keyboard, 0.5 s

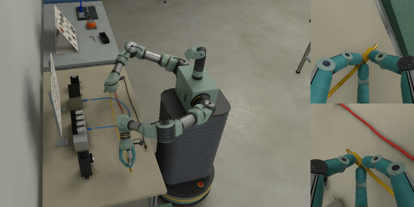R -258 1325 1602, -19 74 64, 19 67 -72, 12, tips 0 -20 147, 9 3 146, -11 4 146. L -70 1326 947, 18 74 -64, 21 -67 -71, 11, tips 0 20 146, 9 -3 144, -10 -4 144. Base. Camera 1400, 4 67 74, 100 -6 0

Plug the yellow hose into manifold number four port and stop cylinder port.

R> d98 r47 w34 k3 q2 l1 x12 L> d91 r48 w40 i3 e2 j1 x11
